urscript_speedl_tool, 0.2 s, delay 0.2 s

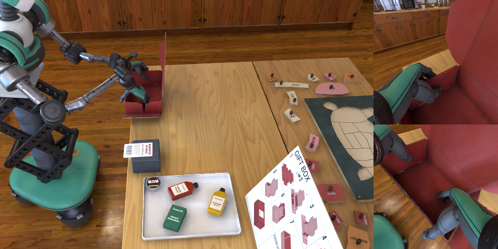R -269 1053 1356, -38 92 11, 87 32 38, 96, tips 16 -11 123, 21 104 125, 5 108 125, -15 102 123, -28 105 102. L -215 1050 1552, 55 83 -10, -19 1 -98, 9, tips 19 -40 121, 20 -66 123, 6 -62 126, -12 -65 122, -28 -67 109. Base. Camera 1892, 0 66 75, 100 1 0

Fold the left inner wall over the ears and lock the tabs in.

speedl(in_tool([0.000, 0.000, 0.000, 0.00, 0.00, 0.00]), a=5) # right
rq_move(0) # right
set_thumb([0.000, 0.000, 0.000]) # right
set_index([0.000, 0.000, 0.000]) # right
set_middle([-0.003, -0.006, -0.001]) # right
set_ring([0.005, 0.011, 0.000]) # right
set_little([0.000, 0.000, 0.000]) # right
speedl(in_tool([-0.001, -0.004, 0.004, -0.13, -0.05, -0.08]), a=5) # left
rq_move(255) # left
set_thumb([0.000, 0.000, 0.000]) # left
set_index([0.001, 0.006, -0.001]) # left
set_middle([0.000, 0.000, 0.000]) # left
set_ring([0.000, 0.000, 0.000]) # left
set_little([0.000, 0.000, 0.000]) # left
set_base([0.000, 0.000, 0.00])
